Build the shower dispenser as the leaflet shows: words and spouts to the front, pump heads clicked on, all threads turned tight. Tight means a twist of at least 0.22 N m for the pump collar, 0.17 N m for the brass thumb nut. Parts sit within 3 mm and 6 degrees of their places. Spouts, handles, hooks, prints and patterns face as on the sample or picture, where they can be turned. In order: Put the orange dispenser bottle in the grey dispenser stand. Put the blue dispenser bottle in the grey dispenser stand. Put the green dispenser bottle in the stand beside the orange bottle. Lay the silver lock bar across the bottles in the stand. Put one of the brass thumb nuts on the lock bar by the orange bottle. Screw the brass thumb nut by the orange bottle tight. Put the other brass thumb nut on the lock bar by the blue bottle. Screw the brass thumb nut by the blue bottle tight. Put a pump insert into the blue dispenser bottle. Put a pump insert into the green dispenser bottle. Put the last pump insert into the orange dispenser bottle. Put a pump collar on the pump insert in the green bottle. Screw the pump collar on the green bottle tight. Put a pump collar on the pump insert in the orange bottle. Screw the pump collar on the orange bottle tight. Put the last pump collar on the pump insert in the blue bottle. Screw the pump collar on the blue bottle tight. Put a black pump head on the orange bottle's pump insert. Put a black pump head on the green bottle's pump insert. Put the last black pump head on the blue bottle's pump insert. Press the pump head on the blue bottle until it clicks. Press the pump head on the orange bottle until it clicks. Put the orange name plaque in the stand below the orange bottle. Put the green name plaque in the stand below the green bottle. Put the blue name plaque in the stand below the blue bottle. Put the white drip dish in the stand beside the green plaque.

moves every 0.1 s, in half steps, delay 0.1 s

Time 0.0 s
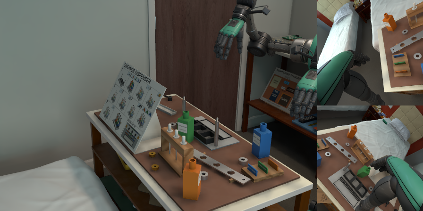C523 R570611635500600500432500427096t515488623i521606624m504606625r487607622l472604602e615620706 L616637556500600500569500572096t515512623i521394624m504394625r487393622l472396602e702606525

hold
B501497498
B505490494
B510481488
B514471482
R489506504 B518462477
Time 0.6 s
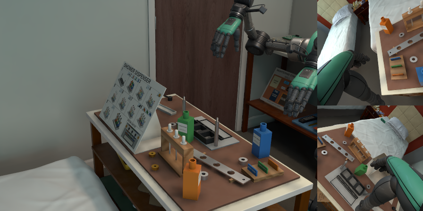C523 R563610642499600501429500430096t515488623i521606624m504606625r487607622l472604602e610620712 L606636561499600500571500570096t515512623i521394624m504394625r487393622l472396602e690606528

B521455472
B524449468
B526444466
B527441464
B528440463
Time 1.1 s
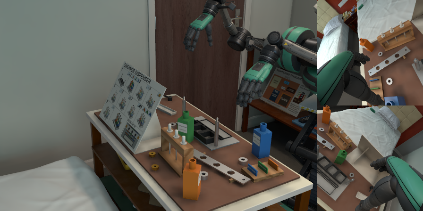C523 R536610671500600501421500439096t515488623i521606624m504606625r487607622l472604602e591620735 L569637586500600500579500561096t515512623i521394624m504394625r487393622l472396602e649606543

B528440462
B527441464
B525445466
B523450469
B520457473
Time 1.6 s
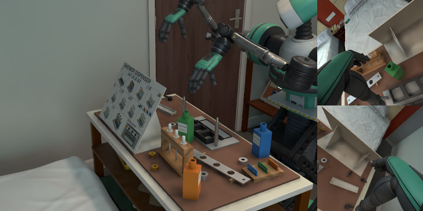C523 R511611708500600500414500450096t515488623i521606624m504606625r487607622l472604602e575620763 L532637619500600500587500550096t515512623i521394624m504394625r487393622l472396602e607606565

B517464478
B513473483
B509482489
B504492495
hold
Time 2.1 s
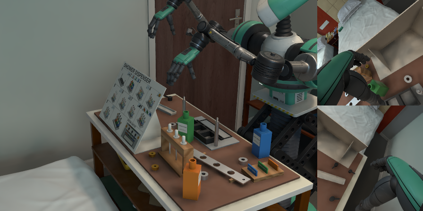C523 R502611724501600500411500455096t515488623i521606624m504606625r487607622l472604602e569620775 L518637634500600500589500545096t515512623i521394624m504394625r487393622l472396602e590606576

hold
B500500500
Li501500500r500505501
Lm501500500r500528499l501515506
Li502500500m502500500r501560477l505546502
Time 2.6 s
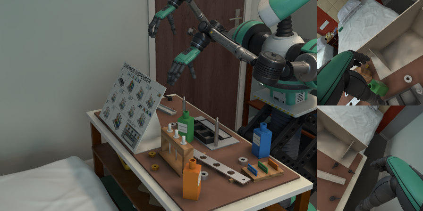C523 R503611723500600500411500455096t515488623i521606624m504606625r487607622l472604602e569620775 L519637633500600500589500545096t515512623i522394624m504394625r487404623l472399604e590606575

Lr502558452l507563477
Lr505531448l506545454
Lr502506469l504516459
Ll501500481
Lr500500498l500499494
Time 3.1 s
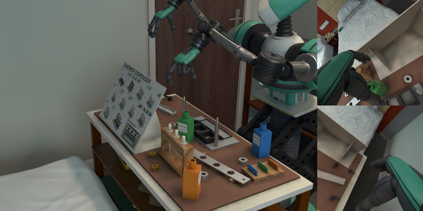C523 R503611723500600500411500455096t515488623i521606624m504606625r487607622l472604602e569620775 L519637633500600500589500545096t515512623i523394624m506394625r490460567l479461563e590606576

Lr500500499
Ri501500500r500495501
Rm501500500r500472499l501485506 Ll501500499
Ri502500500m502500500r501440477l505454502
Rr502443452l507438477
Rr505469448l506455454
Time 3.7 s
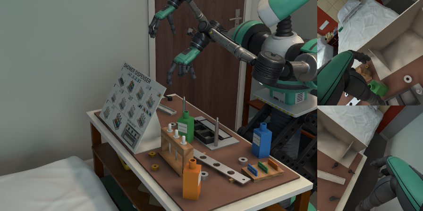C523 R503611723500600500411500455096t515488623i523605624m505606625r485557610l473569608e569620775 L519637633500600500589500545096t515512623i523394624m506394625r490460566l479461560e590606576

Rr502494470l504484459
Rr500499493l500499479
Rr500500498l501500497
Rr500500497l501500498 L505502490500502500500t500496501i500507501m500504500
L516506464500506500500t500490501i500513501m500510500
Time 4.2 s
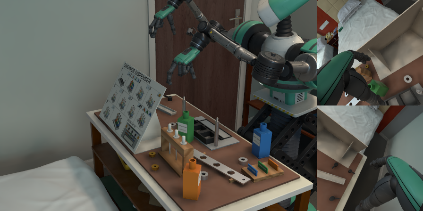C523 R503611723500600500411500455096t515488623i523606624m506606625r490540568l479538562e569620775 L519637633500600500590500545096t515512623i523395624m506394625r490460566l479461560e590607575

Rr500500499 L524512438500512500500t500489501i501514501m500512500
Rl500500499 L531516414500516500500t500487500i501511500m500512500
L533518401500520500500t500489500i500504500m500511500e572522416
L530518396500520500500t500495500i500504500m500505500e580520422
L523518396499520498500i500499500m501500500e583520431
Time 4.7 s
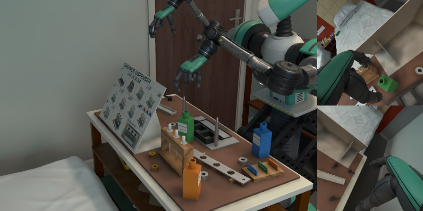C523 R503611723500600500411500455096t515488623i523606624m506606625r490540566l479539560e569620775 L526641613500600500595501532067t515494624i524412626m506412625r490460566l479461560e607612555

L515516395499520498500t500493500i500504500m500502500r500500499l500500499
L506518393500520500500t500499500i500501500m500501500r499500500
L497518394500520500500t500494500i500502500m500504500
L493518393500518500500t500501500m500502500
L491516394500518500500m500501500
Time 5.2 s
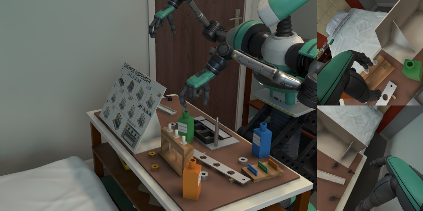C523 R503611723500600500411500455096t515488623i523606624m506606625r490540566l479539560e569620775 L528646584500600500599500513060t515490624i524414626m506414625r490460566l479461559e625618544

L491516394500520500500
L489516394500520500500e527504491
L489516394500520500500
L489514394498520501500
L489518394498520501500
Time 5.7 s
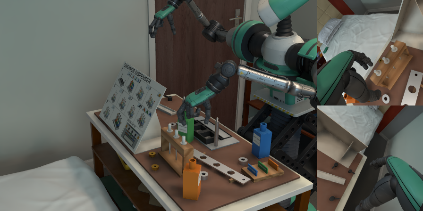C523 R503611723500600500411500455096t515488623i523606624m506606625r490540566l479539560e569620775 L526650555501600500600499495062t515491624i524415626m506415625r490460566l479461559e631620542

L489518394500520500500
L487516395501518502500
L489516394498518501500
L491522406498518501500
L494538437498516501500
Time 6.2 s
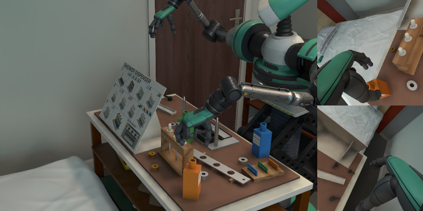C523 R503611723500600500411500455096t515488623i523606624m506606625r490540566l479539560e569620775 L523655526500600500597500477062t515491624i524415626m506415625r490460566l479461559e621621546

L495542466498510501500
L500524485498504501500
hold
hold
hold
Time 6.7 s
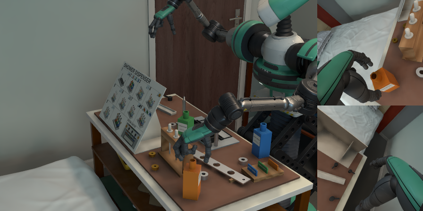C523 R503611723500600500411500455096t515488623i523606624m506606625r490540566l479539560e569620775 L522661519500600500596500471062t515491624i524415626m506415625r490460566l479461559e617623548

L496526501
L492552502
L492556502499502498500
L497546503t500497500i500502500m500503500
L499528503t500495500i500504500m500505500
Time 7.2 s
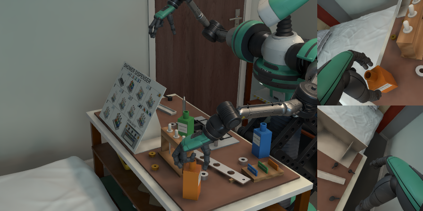C523 R503611723500600500411500455096t515488623i523606624m506606625r490540566l479539560e569620775 L520671520501600500596499470061t515491624i524415626m506415625r490460566l479461559e616627549

Li500504500m500505500
L500500500t500496500i500505500m500505500
Lt500496500i500505500m500505500
Lt500496500i500505500m500505500
Lt500496500i500505500m500505500
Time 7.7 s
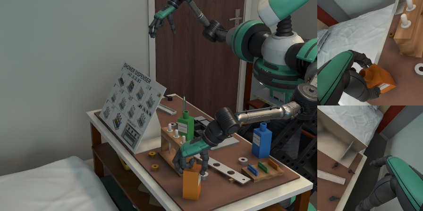C523 R503611723500600500411500455096t515488623i523606624m506606625r490540566l479539560e569620775 L520674520501600499596499470047t515485625i524423626m506423626r490460566l479461559e615628550

Lt500501500i500506500m501500500
Lt500493499i500503499m500503499r500500499
L503494501t501483498i499506499m500507498r500500497l500500498e509494495
L507470510500496500500t502476495i499508498m499510497l501500497e526488483
L516444524501490502500i499510498r500500497e547484470
L532440547500486500500t501478495i499512498m500512497r500500497l501499497
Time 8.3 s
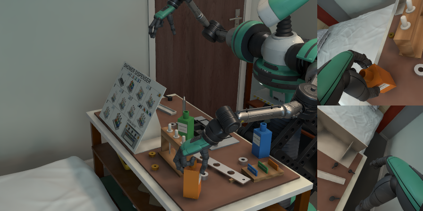C523 R503611723500600500411500455096t515488623i523606624m506606625r490540566l479539560e569620775 L521670522501600499596499473044t516483624i524424625m506424625r490460563l479461557e621625546

L545446569500486500500
L552454584500484500500r500500497l500500498
L553454588502484499500r500499497l500500498
L553454588502484499500
L553452588502484499500r500499497l500499498
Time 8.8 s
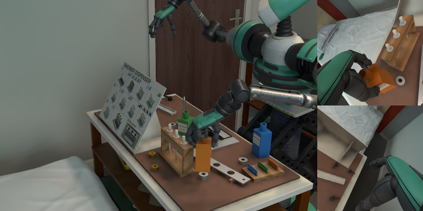C523 R503611723500600500411500455096t515488623i523606624m506606625r490540566l479539560e569620775 L534656542500600499599500487043t515483624i524425625m507424625r490459559l479460553e642622539

L555452587502484499500
L553452586501484497500
L550454589501484497500r500499499l500499499e520478498
L544454593502482499500
L533456597500482500500
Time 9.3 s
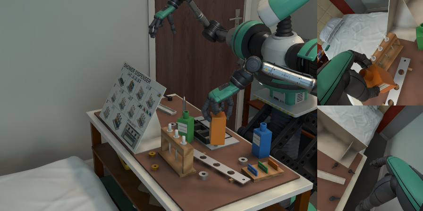C523 R503611723500600500411500455096t515488623i523606624m506606625r490540566l479539560e569620775 L548644566500600500600500503043t515483624i524425625m507424625r490458556l478459551e650617538

L520460601499482498500r500499499
L504466606501482497500
L492472607502482499500
L480482609502482499500e398474529
L473496607502482499500e396472537
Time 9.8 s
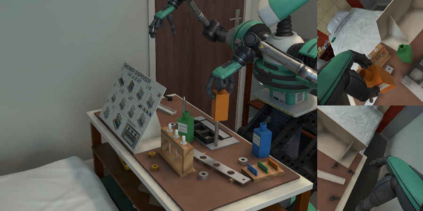C523 R503611723500600501411500455096t515488623i523606624m506606625r490540566l479539560e569620775 L551635594500600500598500520043t515483624i524425625m507425625r490457556l478458551e630612542

L474528590500480500500
L480564569500478500500
L489592539502478499500
L496602514500482500500
L501596502500486500500
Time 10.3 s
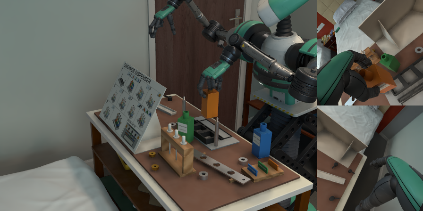C523 R503611723500600500411500455096t515488623i523606624m506606625r490540566l479539560e569620775 L546650612501600501592499538043t515483624i524425625m507425625r490457556l478458551e614617550

L502578499500490500500e497530503
L500546500500494500500e500514500
L501516502
hold
hold
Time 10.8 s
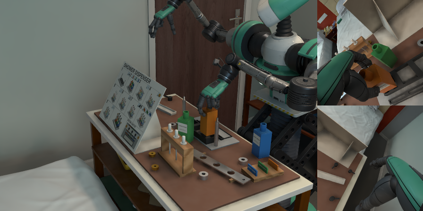C523 R503611723500600500411500455096t515488623i523606624m506606625r490540566l479539560e569620775 L546664612501600500590499544043t515483624i524425625m507425625r490457556l478458551e613621550

L502506499
L502514499498498501500
L502516499
L500512500
L500506500t502478496
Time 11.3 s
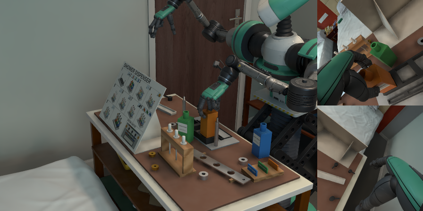C523 R503611723500600500411500455096t515488623i523606624m506606625r490540566l479539560e569620775 L546667612501600500589499545043t515483624i524425625m507425625r490457556l478458551e613622550

L500502500
hold
hold
L500508500
L500516500
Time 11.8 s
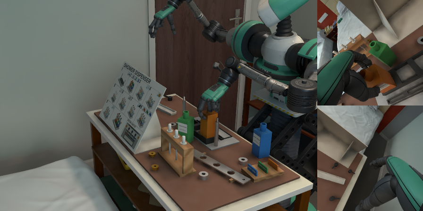C523 R503611723500600500411500455096t515488623i523606624m506606625r490540566l479539560e569620775 L546668612501600500589499545044t516483624i524425625m507425625r490457556l478458551e613623550

L502520499
L502520499t502483497i499508499m499508498
L500514500t500494500i500503500m500503500
Lt500501500i500499500m500499500
Lt500501500i500499500
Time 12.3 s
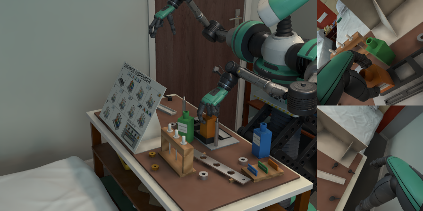C523 R503611723500600500411500455096t515488623i523606624m506606625r490540566l479539560e569620775 L546672612501600500589499545046t516485625i524424626m507424626r490457556l478458551e613625550

Lt500501500i500498500m500498500
Lt500502500i500498500m500498500
Lt500505500i500494500m500494500r500501502l500501501
Lt500507500i500492500m500492500r500503503
Lt500505500r500502505l501502505
Ll501501504
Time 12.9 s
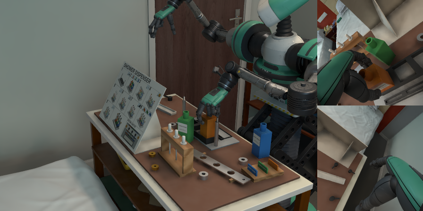C523 R503611723500600500411500455096t515488623i523606624m506606625r490540566l479539560e569620775 L546672612501600500589499545062t516492625i524415626m507415625r490460559l478460553e613625550

Lr500500503
Lr500499504l500500502
Rt500501500i500497501m500499500 Lt499499500
R503518491t500506501i500490501m500493500 Lr500500503l500500502
R505544477t500512501i500486501m500488500
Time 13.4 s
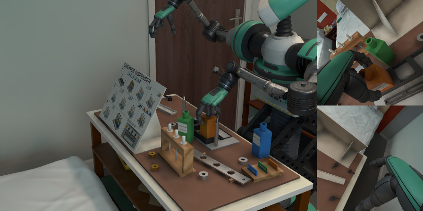C523 R503612723500600500411500455096t515489623i523601625m506604625r490540566l479539560e569621775 L546672612501600500589499545062t515492625i524414626m507414625r490459564l478460557e613625550

R507570464t500514501i501488500m500488500 Lr500501502l500500502
R509586455t500511500i501489500m500488500
R512592446t500509500i500489500m500488500
R514590439t500511500i500489500m501488500
R515580430t500513500i500489500m501488500 L502478499
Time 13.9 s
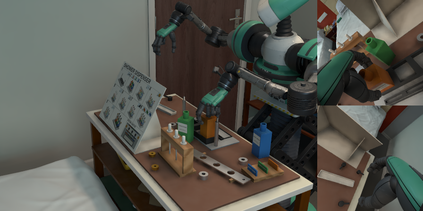C523 R506635710500600501411501455059t515508624i524581626m506584625r490540566l479539560e574629776 L546672612501600500589499545062t515492625i524414626m507414625r490460566l478460559e613625550

R516570419498502501500t500511500i500495500m500489500 L502448499
R517552408498506501500t500508500i500495500m500495500 L502430499500508500500e503464495
R518536400500510500500t500502500m500496500 L502428499500522500500e515462487
R521522395500510500500t500499500i500498500m500499500 L510444493500540500500
R520510391498510501500t500507499i499495499m500494499r500500499l500500499 L522468484500556500500i500501500m500501500
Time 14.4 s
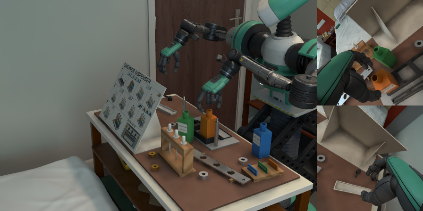C523 R510648685500600501408501460039t515519624i524573626m506573625r490540566l479539560e564615772 L547657612501600499595499530062t515492625i524414626m507414625r490460566l478460559e617618548

R519502389499510503500t500502500i500500499m500499500r499500500l500501500e428394433 L533486477500564500500t500494500i500506500m500507500
R520500391500510500500i500501500m500501500r499500500 L538494475502566499500t500489500i500512500m500512500
R520500391500510500500r500500501 L540496475502566499500t500489500i500511500m500511500
R518502391498510501500 L542498474502566499500t500497500i499502500m500502500r500500499l501500500
R520502391498510501500l500499500 L540496473502564499500i500502500m500501500
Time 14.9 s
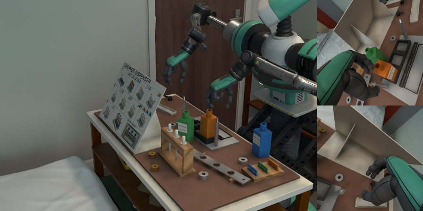C523 R516649655500600501405500469037t515521624i524573625m506573625r490540566l478540560e546588747 L557654606500600499595499470041t515481625i524425626m507426625r490460566l478460559e640619539

R520500391498510501500e463454377 L540498475502564499500t500498500i500502500m500501500
R520502391498510501500e471468377 L540498475500566500500t501493499i500506499m499505499
R518504393498510501500l501500500e476488380 L540498475499566498500t500499500i500501500m500501500
R519502408498508501500e466538406 L533498479501556497500t500499500
R515502436e449606441 L525498486502540499500m500499500
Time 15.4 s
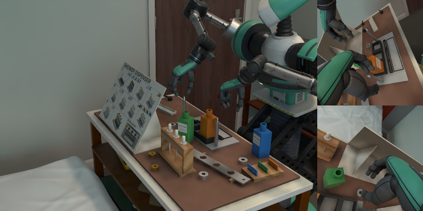C523 R521650626500600501402500478037t515521624i524573625m506573625r490540567l479539560e537584716 L568653599500600500563500422037t515479624i524428626m506427625r490460566l479460559e652620538

R505502469500504500500e455614472 L520498489500532500500e508504499
Re480564492 L516498491499530498500e502496499
L516498491499526498500
R501498502498500501500
hold
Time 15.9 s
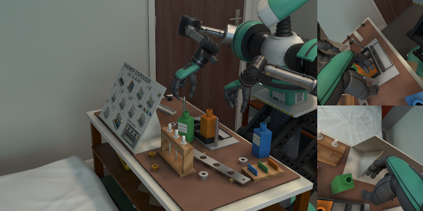C523 R522650622500600500402500480037t515521624i524573625m506573625r490540567l479539560e532599712 L572653596500600500543500410037t515479625i524427626m506427625r490460566l479460559e653620538

hold
L500500500
hold
hold
R501498502
hold
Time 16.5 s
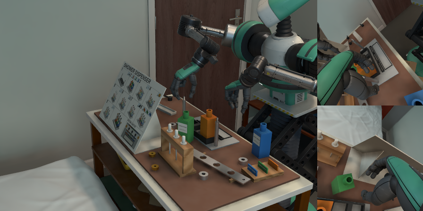C523 R522650622500600500402500480037t515521624i524573625m506573625r490540567l479539560e532599712 L572653596500600500543500410037t515479625i524427626m506427625r490460566l479460559e653620538

hold
R495490531500492500500e506482540 L523498486500524500500e501500502
R491482564500482500500e518466582 L548496472500548500500e517500501
R487476590500476500500e532464612 L560494466500560500500
R483474604500472500500e547470626 L566494462500566500500
